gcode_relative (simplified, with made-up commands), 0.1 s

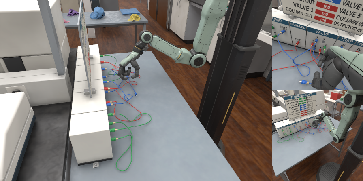R 535 27 90, -7 34 -94, 99 -11 -12, 9, tips 22 36 129, 23 76 130, 8 52 90, -13 48 79. Base. Camera 668 951 680, -15 -80 -58, -98 18 0

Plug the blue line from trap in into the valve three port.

G91 G1 X-6.7 Y-3.1 Z-11.3 A0.6 B-1.4 C3.0 S8.9
